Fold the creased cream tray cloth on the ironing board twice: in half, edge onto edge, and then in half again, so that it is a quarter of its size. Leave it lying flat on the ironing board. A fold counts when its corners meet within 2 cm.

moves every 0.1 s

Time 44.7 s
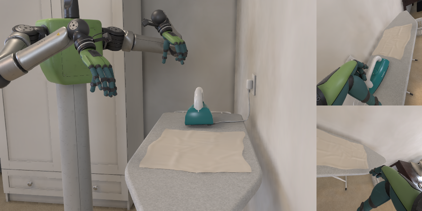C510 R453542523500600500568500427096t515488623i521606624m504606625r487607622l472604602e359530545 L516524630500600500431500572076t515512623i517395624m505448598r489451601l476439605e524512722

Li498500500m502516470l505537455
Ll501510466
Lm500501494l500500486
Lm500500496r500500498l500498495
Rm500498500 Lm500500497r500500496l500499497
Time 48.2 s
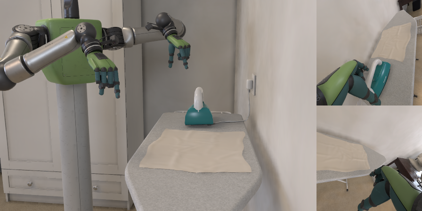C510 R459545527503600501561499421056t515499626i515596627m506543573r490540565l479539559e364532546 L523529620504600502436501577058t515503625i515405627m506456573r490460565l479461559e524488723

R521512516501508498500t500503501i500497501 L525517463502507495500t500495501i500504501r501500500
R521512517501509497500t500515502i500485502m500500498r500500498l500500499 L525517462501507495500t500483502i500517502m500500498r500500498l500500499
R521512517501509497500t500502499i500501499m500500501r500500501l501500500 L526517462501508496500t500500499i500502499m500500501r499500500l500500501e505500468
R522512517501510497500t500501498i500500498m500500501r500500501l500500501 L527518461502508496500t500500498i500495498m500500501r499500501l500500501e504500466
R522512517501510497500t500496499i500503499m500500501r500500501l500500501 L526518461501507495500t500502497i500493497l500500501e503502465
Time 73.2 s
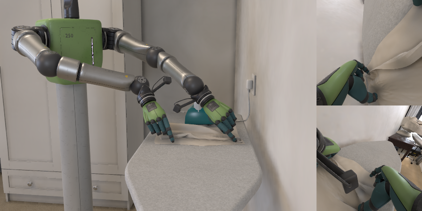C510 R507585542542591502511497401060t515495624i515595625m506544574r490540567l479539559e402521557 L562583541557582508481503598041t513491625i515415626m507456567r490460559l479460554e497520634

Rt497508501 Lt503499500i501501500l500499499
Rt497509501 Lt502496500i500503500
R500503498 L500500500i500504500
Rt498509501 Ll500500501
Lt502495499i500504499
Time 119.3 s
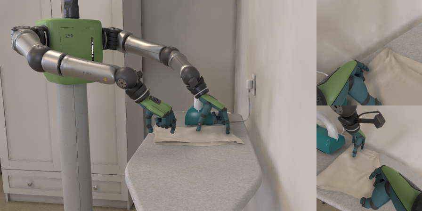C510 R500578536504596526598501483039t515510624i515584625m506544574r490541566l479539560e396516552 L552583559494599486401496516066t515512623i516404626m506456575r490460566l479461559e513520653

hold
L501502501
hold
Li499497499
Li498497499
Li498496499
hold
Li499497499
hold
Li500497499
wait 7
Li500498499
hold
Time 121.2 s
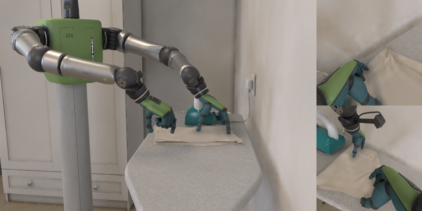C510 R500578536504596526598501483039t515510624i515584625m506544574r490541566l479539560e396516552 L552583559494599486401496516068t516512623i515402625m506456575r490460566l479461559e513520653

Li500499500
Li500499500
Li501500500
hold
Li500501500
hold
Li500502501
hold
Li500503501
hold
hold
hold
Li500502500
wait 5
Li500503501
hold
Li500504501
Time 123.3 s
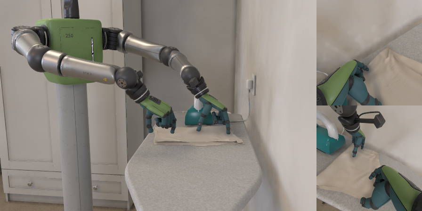C510 R500578536504596526598501483039t515510624i515584625m506544574r490541566l479539560e396516552 L552583559494599486401496516067t516512623i515404626m506456575r490460566l479461559e513520653

hold
hold
hold
Li499503500
hold
hold
hold
Li500503501
Li500504501
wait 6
L500494500t500498501i500507501
L498485500t500496502i500509502
L491477499499500500500i500500501
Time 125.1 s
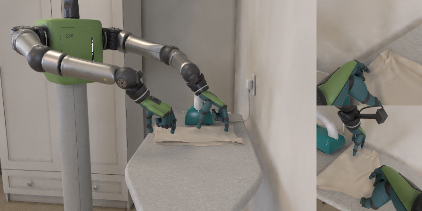C510 R500578536504596526598501483039t515510624i515584625m506544574r490541566l479539560e396516552 L552579559493599486401496516061t515509624i515411627m506456575r490460566l479461559e514519654

L483474499498500500500t500495501i500494499
L474477500497499500500i500493498
L467481501496498500500i500495498e507492509
L463483501495498500500t500496500i500496498
L461483501495499500500t500496500i500499498
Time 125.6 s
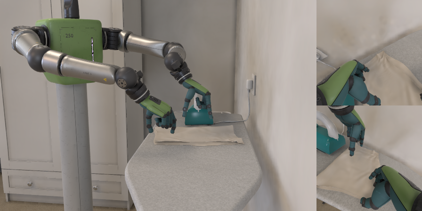C510 R500578536504596526598501483039t515510624i515584625m506544574r490541566l479539560e396516552 L535568559495598479401498514057t516503625i515407627m506456575r490460566l479461559e517515658

L458485503496499500500t500496500i500502498
L457488505495498500500t500496500i500504499
L458495509495498500500t500496500i500501499
L459503513496499501500t500496500i500504500e501505505
L465511513496499501500t499497500e501507505
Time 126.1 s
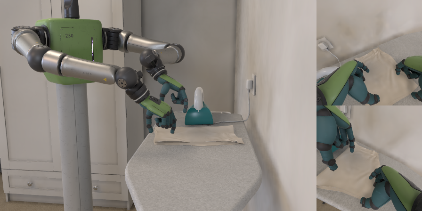C510 R500578536504596526598501483039t515510624i515584625m506544574r490541566l479539560e396516552 L514564563495595471401499511049t516497625i515410625m506456575r490460566l479461559e518517661

L471517513497499500500t499497500i499505500
L478521512t500497500i500504500
L484521510499500501500t500497500i500503500
L489518508t500497500i500502500
L493515507499500500500t500497500
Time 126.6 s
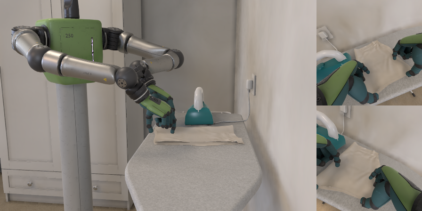C510 R500578536504596526598501483039t515510624i515584625m506544574r490541566l479539560e396516552 L502575569495594467401499510041t515493625i515416626m506456575r490460566l479461559e518524663

L497508503t500497500
Li500503500m500500499
Lt500494500i500509500m500500497r500500498l500500499
Lt500501500i500501500m499500500r500500501l500501500
Rt500499500 Lt500501500i500496500m500500501r500500501
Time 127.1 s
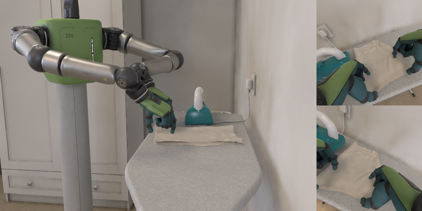C510 R500578536504596526598501483039t515510624i515584625m506544574r490541566l479539560e396516552 L502577569496594466401499510036t515489625i515421626m506456573r490460566l479461559e517525664

R500502501501502500500 L500501500l500500501
R500504502503504500500 L500503500
R499505502504505499500 L499504500
R499505502503505499500 L499504500
R499505502503505499500 L499503500
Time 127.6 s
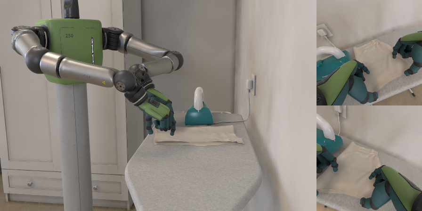C510 R500580537507595531597501475040t515509624i515584625m506544574r490541566l479539560e395518552 L501578569496594466401499510039t515490625i515416626m506456574r490460566l478461560e517526664

R500505502503504499500 L500503500
R500505501 L500504500
R500505500501501500500 L500505500
R500505500 L500506500
R500505500 L500506500e500499499
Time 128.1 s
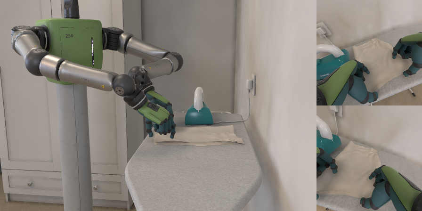C510 R500583538509594533596501472040t515509624i515584625m506544574r490541566l479539560e394520552 L501581569496594466401499510039t515490625i515416626m506456574r490460566l478461560e517527664

R500505500 L500505500
R500505500 L500504500
R500505500 L500505500
R500505500 L500505500
R500505500 L500505500
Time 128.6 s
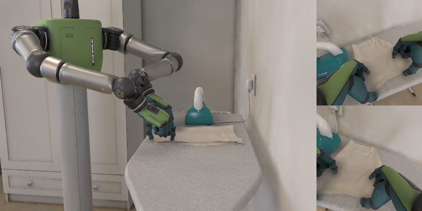C510 R500585538509594533596500472040t515509624i515583625m506544574r490541566l479539560e395521553 L501584569496594466401499510039t515490625i515416626m506456574r490460566l478461560e516527664

R500500500i500501500 L500500500
hold
Ri500502500
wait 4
R500501500 L500501500
R500502500500499500500 L500502499499500499500
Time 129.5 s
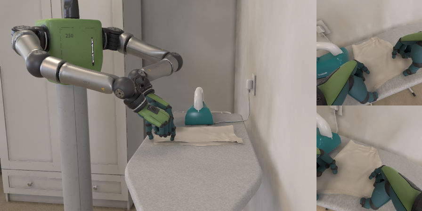C510 R500585538509594533596501472040t515509624i515584625m506544574r490541566l479539560e395521553 L501583569496594466401499510039t515490625i515416626m506456574r490460566l478461560e516528664

R500502501 L500503499
R500502501t500502500i500499500 L500503499500500500500t500498500i500502500
R500503501t500504500i500496500m500500499r500500499 L500503499t500496500i500503500r500500499
Rt500501500i500498500m500500499 L500503499t500499500i500501500r500500499
Rt500504500i500495500 Lt500497500i500504500
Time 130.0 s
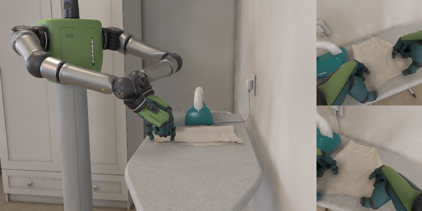C510 R500585538509594533596500473038t515511624i515583625m506544574r490541566l479539559e395522553 L502584569497594466401500510036t515488625i515417625m506456574r490460566l478461560e516528664

Rt501509500i501490500m500500497r500500497l500500498 L499503499t501492499i501509499m500500497r500500498l500500498
R500503501t501513499i502486499 L500503499t501488499i501513499r500500497l501500497
R501504501i501488499m500500497r500500497l501500497 Lt501486498i502516498m500500497r500500497
R501503500t500511498i501487498m500500497r500500497 L501503500t500489498i501514498m500500497r500500497l501499497
R501503500t500507499i500492499m500500497 L501503500t500495499i500507499m500500497r500500497
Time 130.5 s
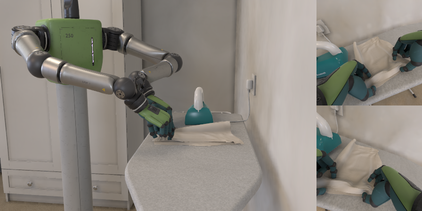C510 R501585538509594533596500473021t516522624i516572625m506544570r490540562l479539557e395522553 L502585568497594466401500510016t516474623i516430624m506456571r490460563l479461557e516528664

R502503500t500502500i500497500m500500499r500500499 L502502499t499504501i499497501m500500497r500500497l500500498
R502503500t499496501i499503501m500500503r500500502l500500502 L502503499m500500498l500500498
Rt499493501i499507501m500500502r499500504 L502503500m500500499r500499500l501500500
R502504501t499496501i499506501m500500502 L502503500m500500504r500500502l500500502
R502504500t499496501i499505501m500500502r500500502l500500502 L502504500i499496501m500500506r500499505
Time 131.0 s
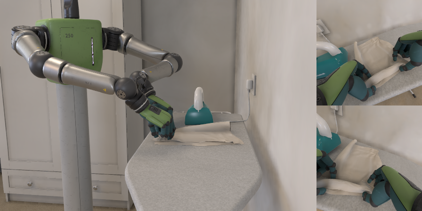C510 R502585537509594533596500473017t516524623i516568624m506544570r490540564l479539558e397522554 L503585568496594465401500510014t516474623i516433624m506456568r490460560l479460554e516528664

R502504500t499500501i499503501m500500504r500500502 L503504500t499501501i499497501m500500506r500500506l500501505
R502504500t499502500i499500501m500500503r500500501 L503504500t499499501i499498501r500500504
Rt500509498i500494499m500500499r500500499l500500499 L504504500t500493499i500504500m500500499r499500500l500500501
R502505500t500515497i501489498m500500497r500500497l500500497 L504504500t500486497i501510498m500500497r500500497l501500497
R502504500t501514497i502488497m500500497l501500497 L504504500t500485496i501511497m500500497
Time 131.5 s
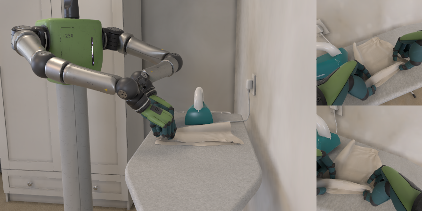C510 R503585537509594533596500473013t516528623i516567624m506543573r490540565l479539559e398522555 L504585568496594466401500511012t516473624i516435624m507457573r490460565l479461559e516528664

R501504500i501490498m500500497r500500497 L502503500t500489498i501509498m500500497r500500497l501499497
R501503500t500506499i500493499m500500497r500500497l501501498 L502502500t500494499m500500497r500500497l500500498
R502503500t500504499m500500497l500500498 L502502500t500496499i500504499m500500497r500500497l500500498
R502503500t500504499i501495499m500500497r500500497l500500498 L503503499t500495499i501504499m500500497r500500497l500500498
R501503500t500505499i501495499m500500497l500500498 Li501505499m500500497l500499498
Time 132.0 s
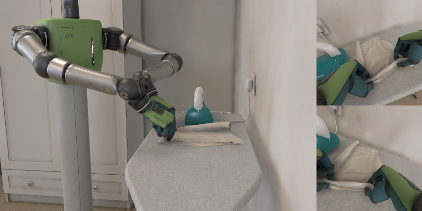C510 R504586537509594533596501473000t517539621i517556623m507543567r490540560l479540554e400522556 L505585568496594466401500511000t516461621i517444622m507456567r490460560l479460554e516528664

R502503500t500506499m500500497r500501497l500501498 L503503500t500494499m500500497r500499497l500499498
R502504500i500495499l500501498 L503503500i500506499m500500497l500499498
R503504500t499508498i500494498m500501498 L504503500t500493498m500499498
R503504500i501494498r500501499l500501499 L504504499t500492498i501507498r499499499l500499499
R502504499m500501499l500501499 L504504500m500499499
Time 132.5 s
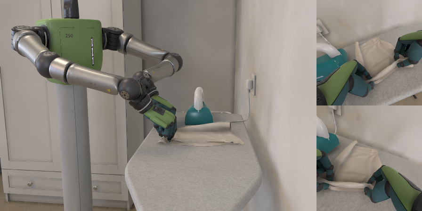C510 R505586537509594533596501473000t517538622i517554623m507544563r490541557l478541552e402522558 L506585568496594465401500511000t516461622i517446623m507456563r490459557l478459551e516528665

R502504499t500509498r499501499 L503504500t500491497r499499499
Ri501493498r499501499 L503504500t500490497i501507497r500498499
Rr500501499
Rt500510497i501492497r500501499
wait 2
R499498500 L501497501i501508497
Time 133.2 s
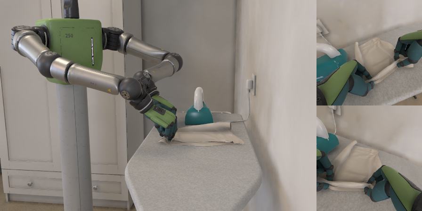C510 R505586537509594533596501473000t517539623i517555624m507545563r490543556l478542551e403522558 L506585568496594465401499511000t517460623i517445623m507455563r490457556l478458551e517528665

R499491501 L501491501
R498485501t500508498i501493498 L499485500t500493498i501506498
R497482500t499503499i500497499 L497482500t499497499i500503499
R497484500t499502499i500498499m500500501r500500501 L497484500t499499500i500501500m500500501r500500501
R498487500i500497499l501500501 L498487500r500501501l501500501
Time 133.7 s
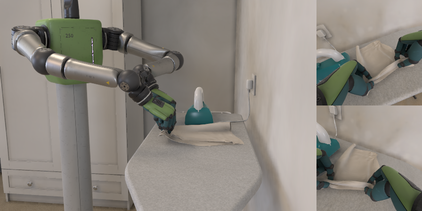C510 R504579537509594533596501473000t516539623i516556624m507545563r490543556l478542551e399519554 L506578568496594466401500510000t516460623i516444624m507455563r490457556l478458551e517526665

R499492500m500500502 L499492500i500502500m500500502r500501501
Rr500500501 Lt500498499r500501501
Rl500499501 L500500500
Lt500497499i500503499l500501501
R500499500 L499500500
R497496500 L498496500500501499500
